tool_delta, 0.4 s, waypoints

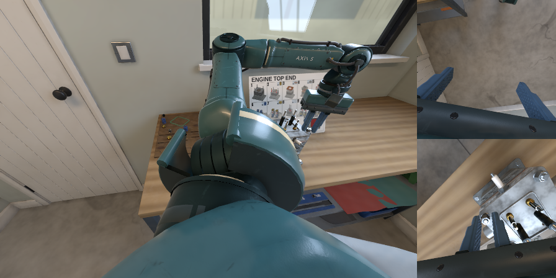R 350 279 394, 0 100 1, -95 -1 31, 20. L -459 231 -36, 0 100 0, -22 0 -98, 110. Base. Head -77 40. Camera 455, 0 64 77, 100 0 0

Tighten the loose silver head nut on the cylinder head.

R500500500500500455500 L500500500 B500500500 E501500
